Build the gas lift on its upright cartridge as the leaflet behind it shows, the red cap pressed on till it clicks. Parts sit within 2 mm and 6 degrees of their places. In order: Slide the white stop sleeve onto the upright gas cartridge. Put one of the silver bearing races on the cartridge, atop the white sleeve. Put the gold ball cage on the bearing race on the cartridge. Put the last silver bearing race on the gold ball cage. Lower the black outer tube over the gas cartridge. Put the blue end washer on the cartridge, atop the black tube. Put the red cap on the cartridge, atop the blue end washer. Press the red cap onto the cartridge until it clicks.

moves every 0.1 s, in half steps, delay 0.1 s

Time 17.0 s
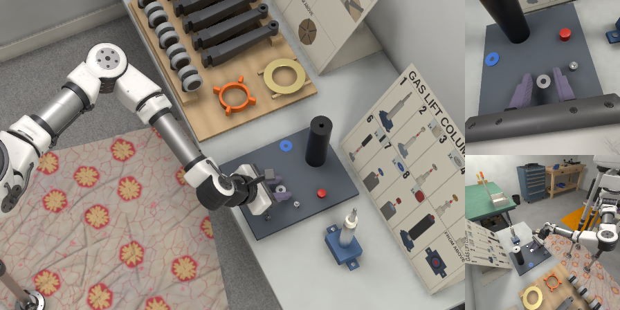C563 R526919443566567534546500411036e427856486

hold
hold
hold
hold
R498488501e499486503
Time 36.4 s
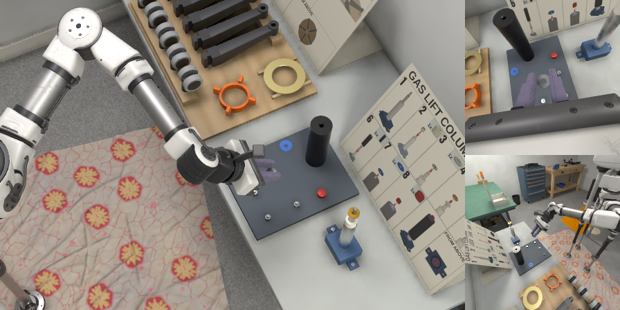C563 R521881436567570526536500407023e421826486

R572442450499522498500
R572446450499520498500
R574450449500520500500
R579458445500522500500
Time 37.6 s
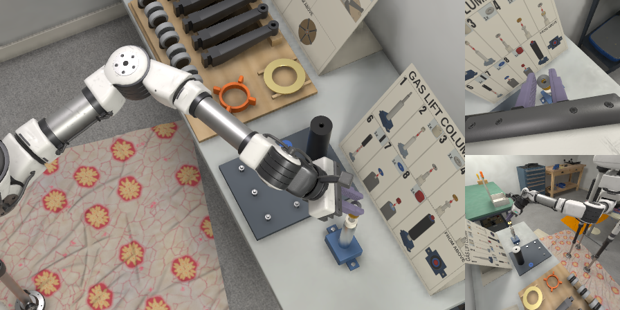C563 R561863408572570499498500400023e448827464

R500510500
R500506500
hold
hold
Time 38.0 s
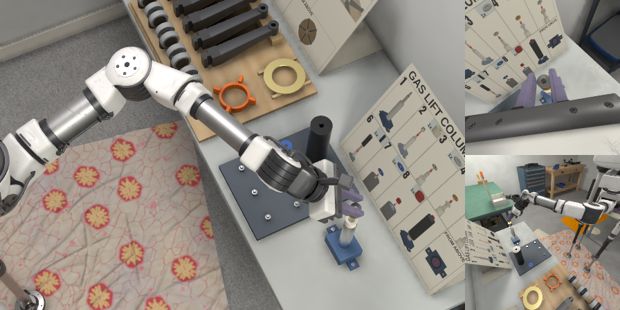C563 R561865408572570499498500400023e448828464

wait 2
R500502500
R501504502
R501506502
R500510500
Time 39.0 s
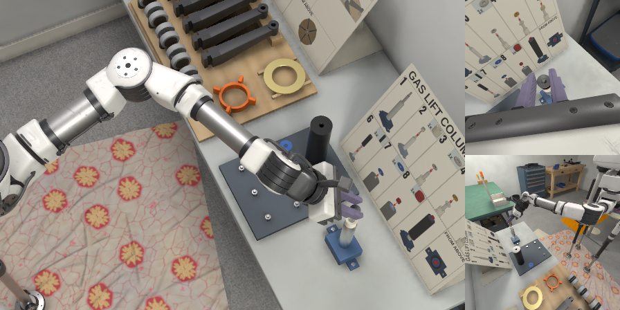C563 R561868408572570499498500400023e448829464

R500512500
hold
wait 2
R500500500500500500513
hold
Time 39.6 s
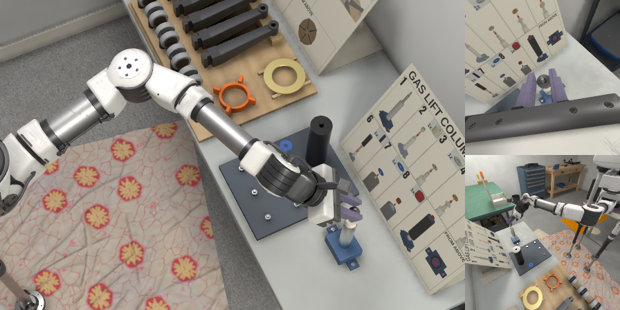C563 R561870408572569499498500400023e448830465

hold
hold
hold
hold
R487492501
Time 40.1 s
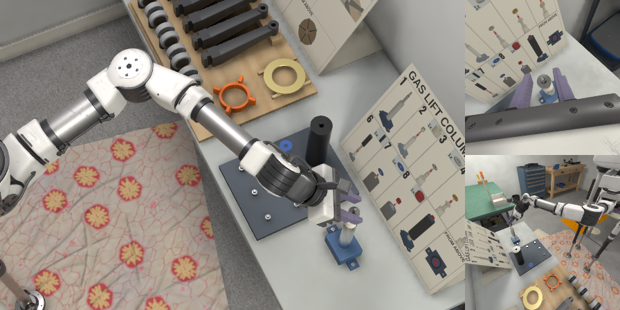C563 R561870408572569499498500400036e448830465

R476484504
R465478515500496500500
R460478530501494497539e465474530
R460484556501492497500
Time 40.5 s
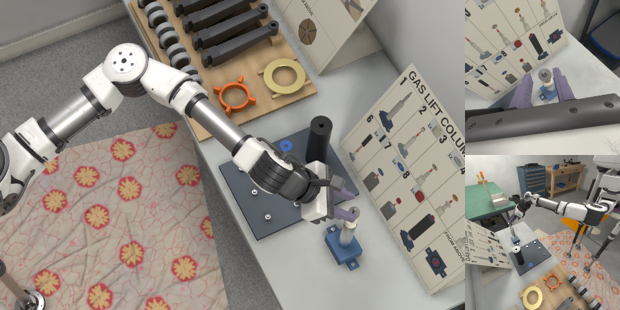C563 R556868409572569499499500400036e445828467

R463492578499492498500
R470502593500492500500
R476508599500490500500
R483512598499490498500
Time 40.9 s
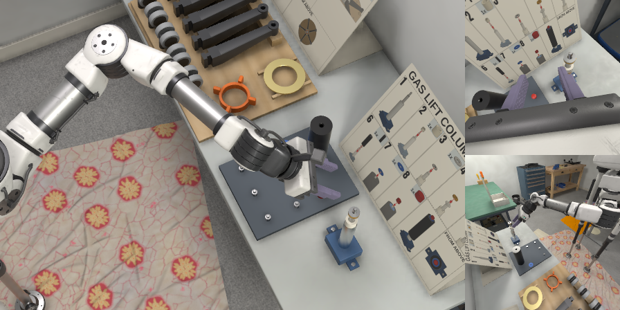C563 R549865424573568504505500400060e434826477

R485516599501490497500
R488520600501490497500
R491520597501490497500
R494522589500490500500
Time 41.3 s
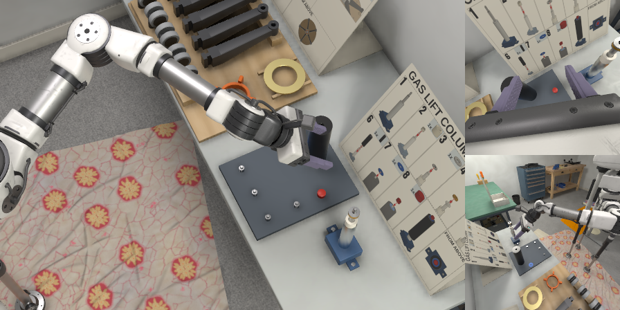C563 R546869445574567509513500401075e424829485

R496524578500492500500e475512517
R501524558499494498500e485510511
R504522535501496497500
R504514516
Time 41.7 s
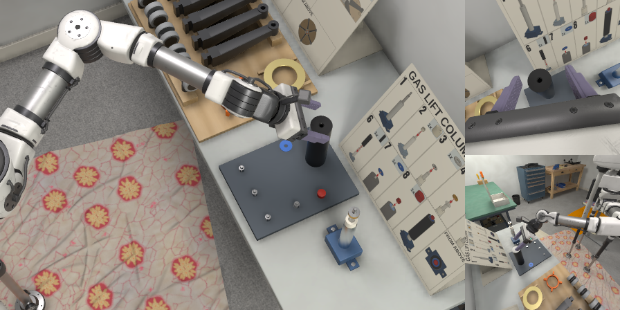C563 R545873462574566514518500402075e419832489

hold
hold
hold
hold
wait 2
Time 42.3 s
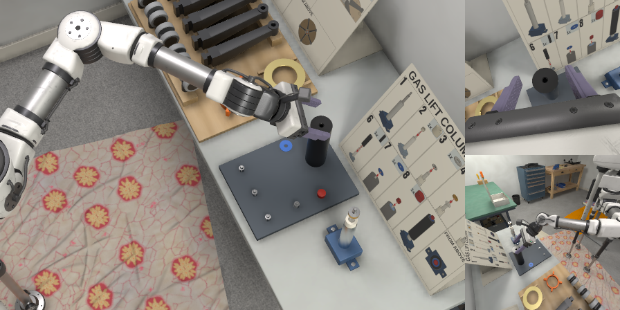C563 R545875464574566514519500402075e419833490

R502500499
hold
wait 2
R504514500
R509528501
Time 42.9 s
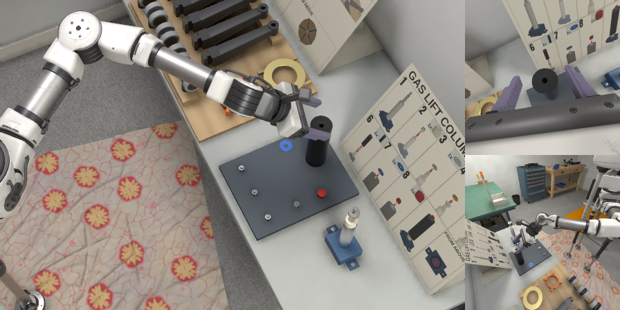C563 R546875464574566514519500402075e419833490

R510540502
R508542503
R503538501
R500532500
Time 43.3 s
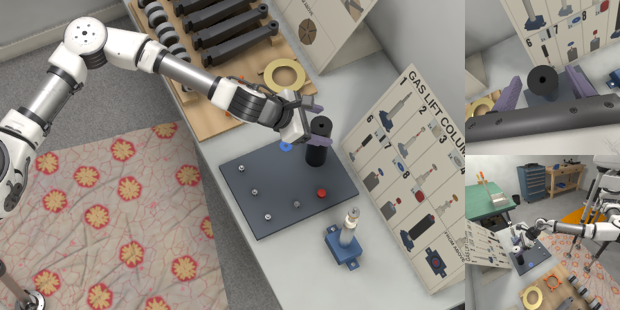C563 R548884464574566514519500402075e421837489

R500518500
hold
R500500500
R500500500500500500460
R500500500500500500460
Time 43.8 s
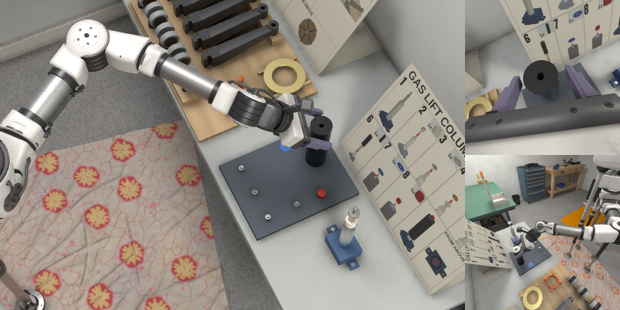C563 R548887464574566514519500402075e421840490

R500500500500500500460
hold
R500500500500500500460
R500500500500500500460
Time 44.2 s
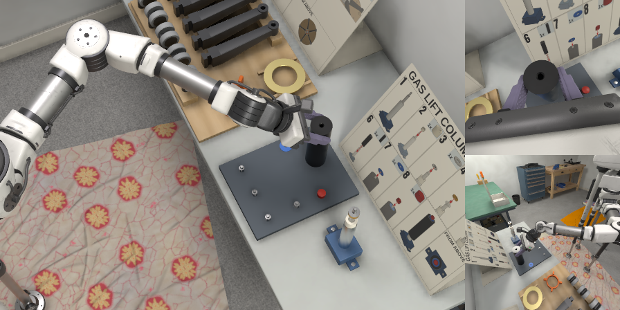C563 R548887464574566514519500402049e421840490

R500500500501500502490
R500500500501500502490
R500500500500500500490
hold
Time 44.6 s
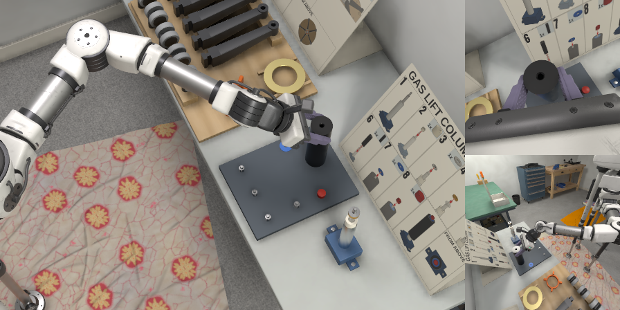C563 R548887464574566514519500402049e421840489

hold
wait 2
R500484500
R501468497
R506444493500502500500
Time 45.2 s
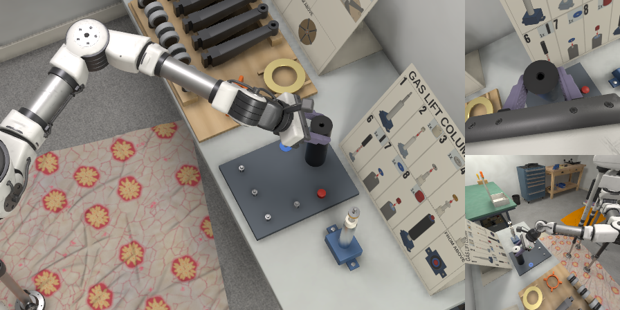C563 R548885464574566514519500402049e421839489

R511430485500504500500
R521418474499506498500
R528414462501506497500e527458476
R531412455501506497500e531454470
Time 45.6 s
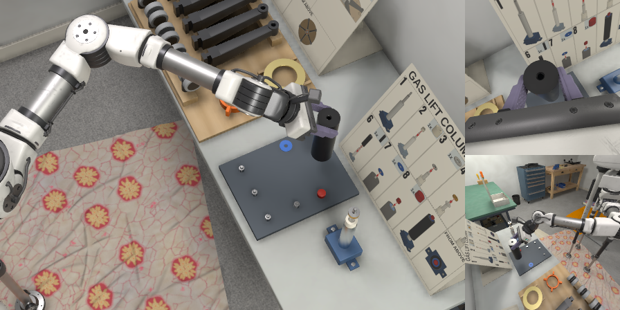C563 R551871460574566512516500401049e423833487

R530412448500508500500
R528416443500508500500
R526418439499508498500
R522422434501506497500
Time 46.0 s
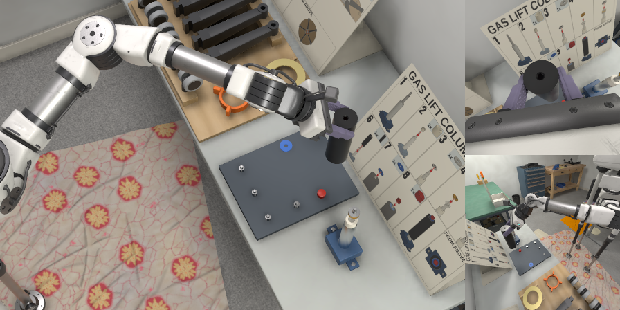C563 R557853449574566508511500401049e430824480

R519424431501506497500
R517430426500508500500
R514434420500508500500
R507444413499508498500e537492459
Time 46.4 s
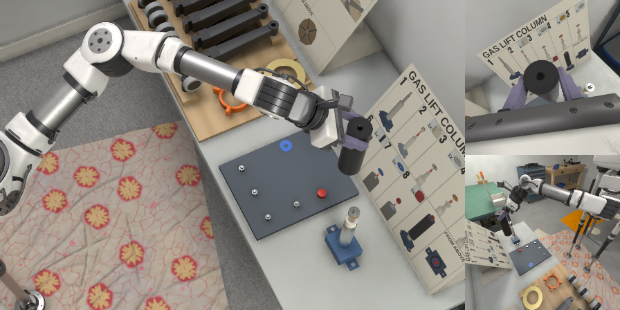C563 R561838434575566504505500400049e437817471

R502454410499506498500e534500462
R498472412499506498500
R496488419500506500500
R496508439500504500500
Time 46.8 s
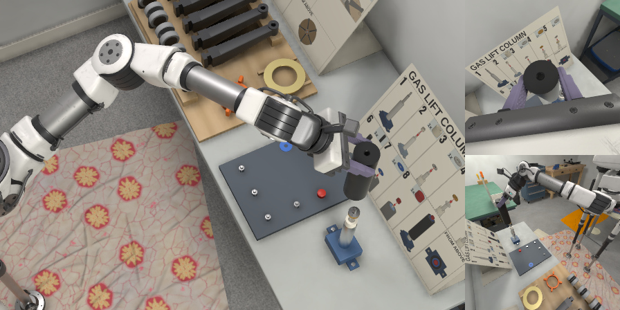C563 R562830415575566500500500400049e444815463

R499518461500504500500
R499514483
hold
hold
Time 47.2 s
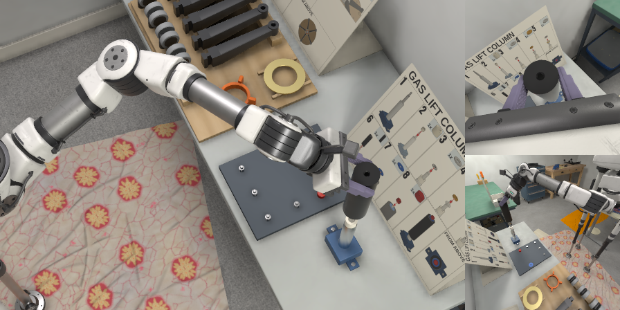C563 R561833408575566499498500400049e446815460

hold
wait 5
R499504503
R499514503
R498530501
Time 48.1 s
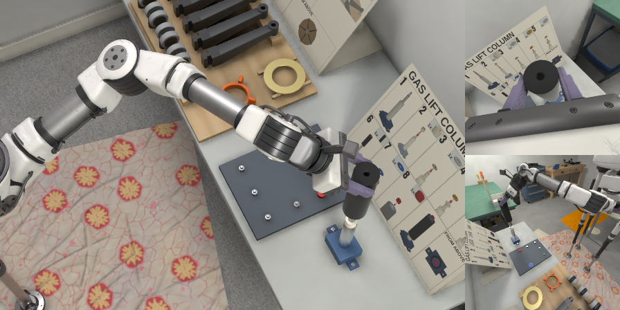C563 R561833408575566499498500400049e446815460

R500542500
R500556500
R500568500
R498578501
